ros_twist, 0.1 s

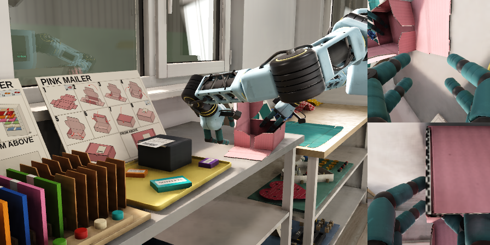R 447 -151 38, 63 12 -77, -19 98 0, 2, tips 18 -7 130, 19 11 131, -19 11 130, -19 -8 130. L 429 240 92, 5 -77 -63, -4 63 -77, 45, tips 18 31 131, 19 -31 131, -19 -31 131, -19 31 131. Base. Camera -120 1267 344, 55 -81 -19, -83 -56 0

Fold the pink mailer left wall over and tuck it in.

right_twist: {linear: {x: -0.027, y: -0.004, z: -0.001}, angular: {x: 0.00, y: 0.01, z: -0.44}}
right_gripper: {position: 0.000}
right_thumb: {thumb_x: 0.000, thumb_y: 0.000, thumb_z: 0.000}
right_index: {index_x: 0.000, index_y: 0.000, index_z: 0.000}
right_middle: {middle_x: 0.000, middle_y: 0.000, middle_z: 0.000}
right_ring: {ring_x: 0.000, ring_y: 0.000, ring_z: 0.000}
left_twist: {linear: {x: 0.000, y: 0.000, z: 0.000}, angular: {x: 0.00, y: 0.00, z: 0.00}}
left_gripper: {position: 0.045}
left_thumb: {thumb_x: 0.000, thumb_y: 0.000, thumb_z: 0.000}
left_index: {index_x: 0.000, index_y: 0.000, index_z: 0.000}
left_middle: {middle_x: 0.000, middle_y: 0.000, middle_z: 0.000}
left_ring: {ring_x: 0.000, ring_y: 0.000, ring_z: 0.000}
cmd_vel: {linear: {x: 0.000, y: 0.000}, angular: {z: 0.00}}
